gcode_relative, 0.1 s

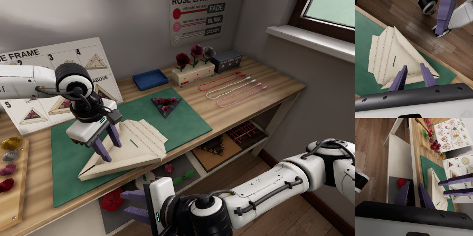R 298 113 801, 36 71 -61, 78 13 61, 32. L 448 172 834, 0 0 -100, -91 42 0, 46. Base. Head -6 46. Camera 150 -8 1272, 69 -7 -72, -10 -99 0

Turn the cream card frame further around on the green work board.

T1 G91 G1 X0.0 Y0.1 Z-0.3
T2 G91 G1 X-5.9 Y-4.7 Z-0.5 A0.1 B0.2 C6.9 S45.5
